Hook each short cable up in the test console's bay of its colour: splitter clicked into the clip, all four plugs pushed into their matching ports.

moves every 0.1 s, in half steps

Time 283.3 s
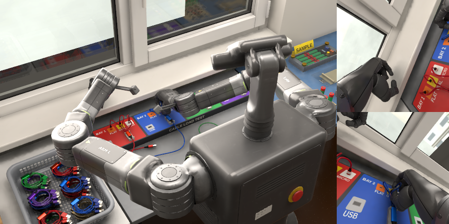C541 R492776572475593526464466587000t516546601i518560610m507545562r490543556l478542551e587712543 L438756559470595505503507400005t517468606i518439608m507457574r490460566l479461559e437704455

R506522495
hold
R508522497
R508524497
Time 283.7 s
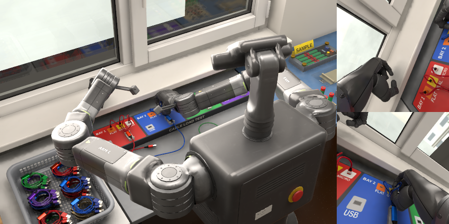C541 R492777571475593526464466587000t516547600i518561610m507545562r490543556l478542551e587712543 L438756559470595505503507400005t517468606i518439608m507457574r490460566l479461559e437704456

R508524495
R508526495
R508526495
R508526495t506519487
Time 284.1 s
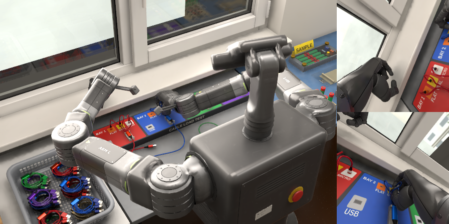C541 R492777571475593527464466587000t516548599i518562610m507545562r490543556l478542551e587712543 L438756559470595505503507400005t517468606i518439608m507457574r490460566l479461559e437704456

R508528497
hold
hold
hold
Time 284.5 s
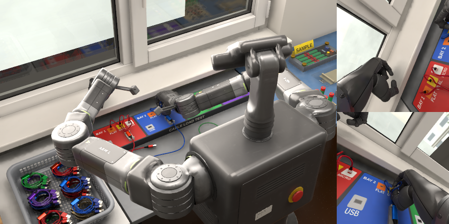C541 R492777571475593527464466587000t516548599i518562610m507545562r490543556l478542551e587713543 L438756559470595505503507400005t517468606i518439608m507457574r490460566l479461559e437704456

hold
R506518499
R502510502t506516491i509464473
R500504504496500498500t505514493i507466476e494492503
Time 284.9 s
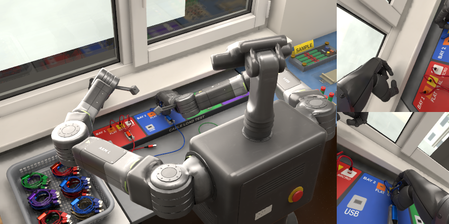C541 R492777571476593526464466587000t516548599i518562610m507545562r490543556l478542551e587712543 L438756559470595505503507400005t517468606i518439608m507457574r490460566l479461559e437704456

R498498504494500497500t505513494i507467478
R500496502t505512494i507469479
R500496502t504512494i506470479
R500496500498500500500t504512494i506471479
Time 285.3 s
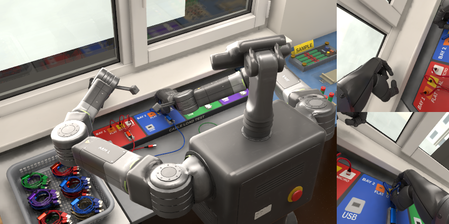C541 R492776572477595524463469588000t516546601i518560612m507545562r490543556l478542551e586710544 L438756559470595505503507400005t517468606i518439608m507457574r490460566l479461559e437704455

hold
Rt504511494i505474481
R502500498t503508497i504479485m500500499r500500499l500500499
Rt503504500i503483489
